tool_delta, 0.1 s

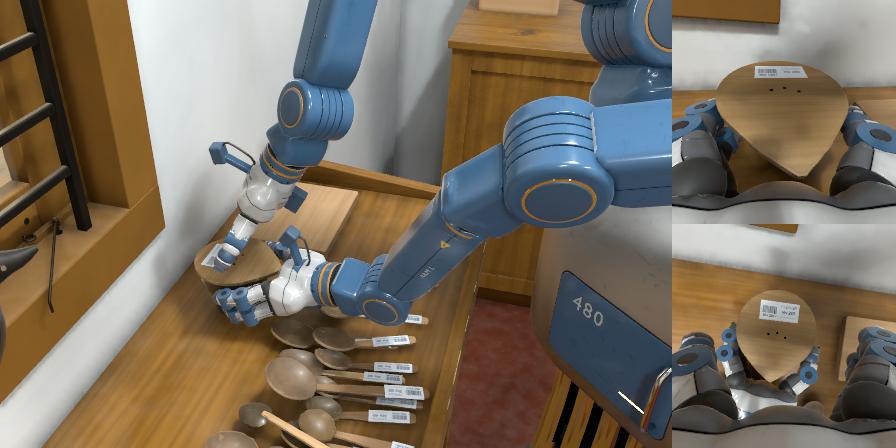R -131 527 802, -48 86 17, 23 -6 97, 115, tips 0 -78 112, 15 78 113, -15 77 113. L -123 609 791, -87 23 44, 42 -13 90, 97, tips 0 62 116, 15 -61 117, -15 -54 117. Camera 1448, 0 55 84, 100 1 0

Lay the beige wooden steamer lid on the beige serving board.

R494494520500500499500t500501501i500498501m500498501 L500500500500500500496t500498500i500503500m500500500
